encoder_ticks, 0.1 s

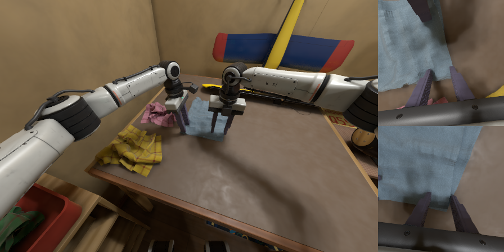R joints 93 26 -98 76 -85 83 59, 546 -136 808, 0 3 -100, -17 -99 -3, 46. L joints 82 7 -78 51 88 -88 -65, 575 20 807, -6 -20 -98, -95 30 0, 42. Torso joints 260. Base. Head 0 45. Camera 151 0 1231, 71 0 -71, 0 -100 0
3106,2341,932,2911,1084,2992,2723,46,2985,2126,1155,2624,3052,1043,1311,42,260,0,0,2048,2050,2560

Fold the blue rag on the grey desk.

3096,2339,927,2910,1077,2979,2725,46,2978,2127,1154,2625,3048,1051,1310,42,260,0,0,2048,2051,2560
